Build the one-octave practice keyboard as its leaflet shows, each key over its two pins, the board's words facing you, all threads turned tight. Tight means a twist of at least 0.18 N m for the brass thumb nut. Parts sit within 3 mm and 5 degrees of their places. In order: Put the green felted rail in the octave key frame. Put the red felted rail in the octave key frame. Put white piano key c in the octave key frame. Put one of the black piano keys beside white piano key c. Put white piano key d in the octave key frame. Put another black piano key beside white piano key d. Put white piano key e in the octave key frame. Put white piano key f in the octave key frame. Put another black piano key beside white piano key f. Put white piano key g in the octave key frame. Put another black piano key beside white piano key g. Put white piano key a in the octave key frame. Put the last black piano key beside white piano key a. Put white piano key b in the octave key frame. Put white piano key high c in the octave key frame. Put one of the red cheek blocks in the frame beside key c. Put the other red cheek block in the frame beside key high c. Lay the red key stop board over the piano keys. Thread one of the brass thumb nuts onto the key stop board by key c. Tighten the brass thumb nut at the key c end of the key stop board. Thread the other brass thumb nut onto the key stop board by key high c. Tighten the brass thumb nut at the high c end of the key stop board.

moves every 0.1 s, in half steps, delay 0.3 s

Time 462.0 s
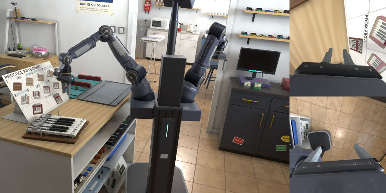C521 R649613721500600500600500505110e619535652 L385652643500600499419500558035e442553675

L521500622500528500500
L519498625500528500503
L519498623502528500500
L519500623502528500500
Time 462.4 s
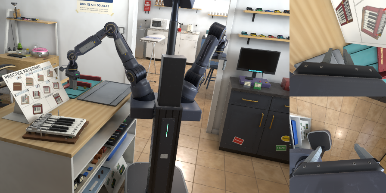C521 R649613721500600500600500505110e619535652 L388652670500600499433501574035e451548680

L519500623500526500500
L519498621500526500503
L519498625502528500500
L519500623502528500500
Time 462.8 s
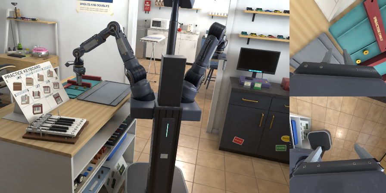C521 R649613721500600500600500505110e619535652 L392652697500600499449501586038e455548687

L519500623500528500500e512526555
L518498619500528500500e510530557
L521498622502528500500
L519498621502526500500
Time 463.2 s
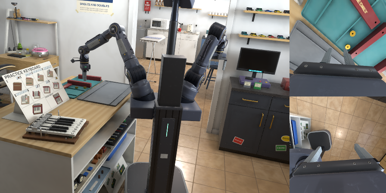C521 R649613722500600500600500505110e619535652 L395652721500600499465501594038e457552697

L519500621500528500500
L519500623500528500500
L519500623502528500500
L518498619502526500500
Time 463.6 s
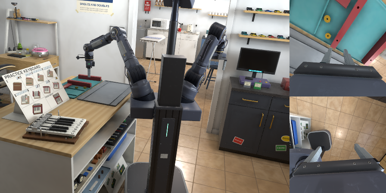C521 R649613721500600500600500505110e619535652 L399652748500600499486501599038e458560709

L518500613502526500500
L514504601502522500500
L511512579502518500500
L508520555502512500500
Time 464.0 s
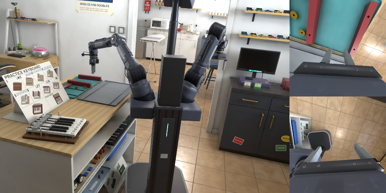C521 R649613722500600500600500505110e619535652 L402652774500600499506501600038e456576720

L504524530502508500500
L501524506
L502518500
L502512498
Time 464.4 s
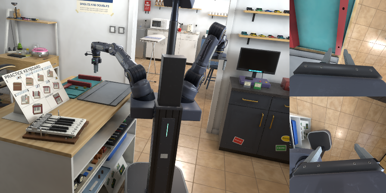C521 R649613722500600500600500505110e619535652 L404656787501600499516501599038e452593726

hold
L500500498
hold
hold
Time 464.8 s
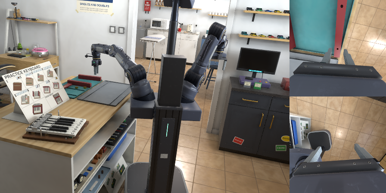C521 R649613721500600500600500505110e619535652 L404660787501600500516500599038e453593726

hold
hold
L501498496
hold
L501498496
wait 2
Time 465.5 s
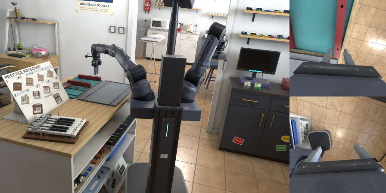C521 R649613722500600500600500505110e619535652 L404660787501600500516500599038e453593726

L500498498
hold
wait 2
L504508497
L506518499
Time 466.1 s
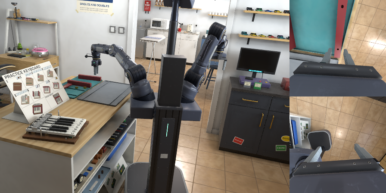C521 R649613722500600500600500505110e619535652 L404660787500600500516500599038e453593726

L504522499
L502524498
L502522498
L502516500
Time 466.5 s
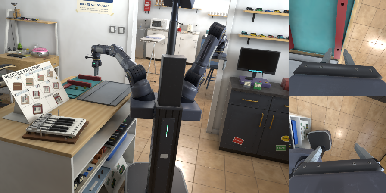C521 R649613722500600500600500505110e619535652 L405663787500600500516500599038e453593726

L502508498
hold
hold
hold
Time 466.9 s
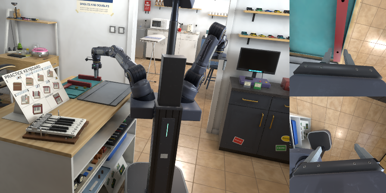C521 R649613722500600500600500505110e619535652 L405667787501600500516500599038e453595727

L500498498500500500462
hold
hold
hold
hold
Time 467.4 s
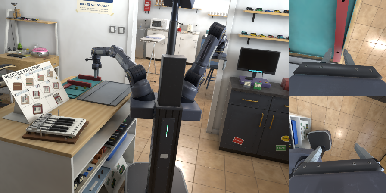C521 R649613722500600500600500505110e619535652 L405667787501600500516500599038e453595727

hold
hold
hold
L502480498
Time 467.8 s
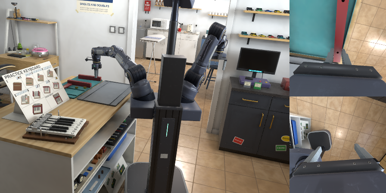C521 R649613722500600500600500505110e619535652 L405667787501600500516500599024e453595727

L502460498
L502434498
L501418490500496500500
L497416462500484502500
L494428428500470502500e530396468
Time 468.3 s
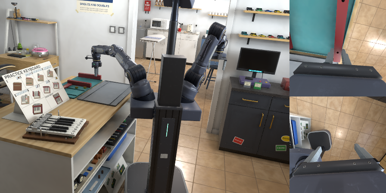C521 R649613722500600500600500505110e619535652 L405659787501600500516500599024e453592726

L494454398500458500500
L494480382498452500500
L493494376498450500500
L493496376498450500500
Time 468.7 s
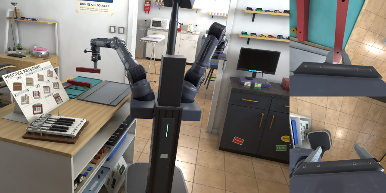C521 R649614721500600500600500505110e619535652 L404645773500600500496500600024e458572719

L493498374500448500500
L495498374500448500500
L495498374498448500500
L493498374498448500500
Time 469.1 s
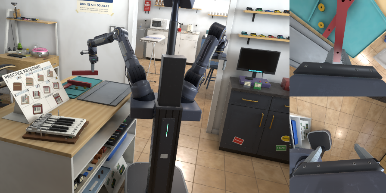C521 R649613722500600500600500505110e619535652 L402645743500600500454500589024e462556706

L491498376498448500500
L491498376498448500500e506474455
L493498374500448500500e504476455
L493498378500450500500
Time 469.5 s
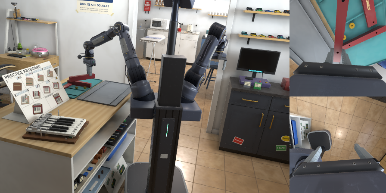C521 R649613721500600500600500505110e619535652 L401645716500600500423501564024e464547694

L493498376498450500500
L493498376498450500500
L493498374498448500500
L493498374498446500500
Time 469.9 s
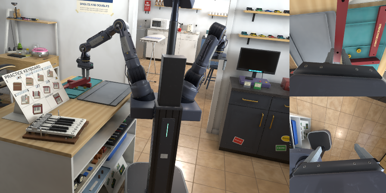C521 R649613721500600500600500505110e619535652 L400645693501600500406500535024e464542684

L491498378500448500500
L491498378500450500500
L493498378498450500500
L493498374498448502500
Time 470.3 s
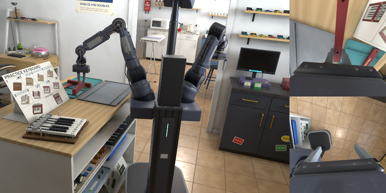C521 R649613721500600500600500505110e619535652 L398645666501600500400501496024e461541677

L491498376498448502500
L491498376498448500500
L491500374498448500500
L492500372498448500500
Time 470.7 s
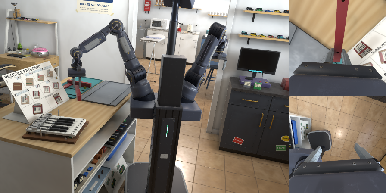C521 R649613721500600500600500505110e619535652 L397644639500600500409500458024e453545675

L492498372500448500500
L493498374500448500500
L495498376498450500500
L495498379498450500500
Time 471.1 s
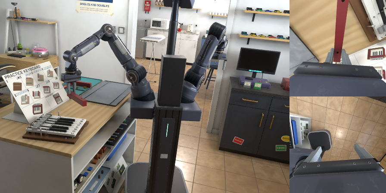C521 R649613721500600500600500505110e619535652 L395645612500600500432501426024e438556670

L496498381498450502500
L495498394498456502500
L496498414500464500500
L496498428500470500500
